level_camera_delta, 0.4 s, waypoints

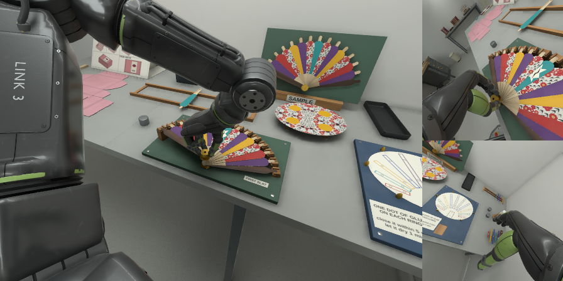R 557 88 34, 0 100 0, 58 0 82, 96, tips 15 -12 123, 21 106 124, 4 106 125, -13 107 122, -28 104 102. L -16 319 347, 1 100 0, 87 0 -50, 11, tips 15 -30 124, 24 -53 125, 7 -59 126, -10 -43 56, -22 -42 51. Base. Head 35 40. Camera 1251, 0 64 77, 100 0 0

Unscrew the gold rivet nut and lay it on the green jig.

R500500500 L499501500499467500507t500505500i500496501m501496500r500500500l501500500 B500500500
